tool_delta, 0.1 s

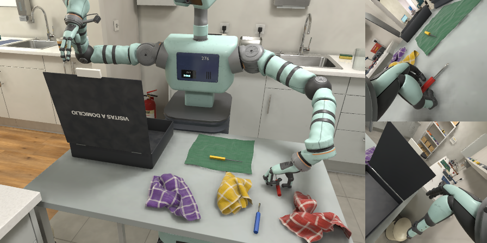R -411 232 1062, 0 100 0, -20 0 -98, 81, tips 13 -10 103, 18 89 104, 3 90 105. L 324 601 752, 0 100 0, 98 0 -20, 16, tips 14 -19 90, 14 -59 91, 6 -37 62. Base. Camera 598, 0 43 90, 100 -1 0

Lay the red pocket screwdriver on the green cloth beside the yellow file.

R500500500 L500500501500500500496t500496500i500503501m500500499
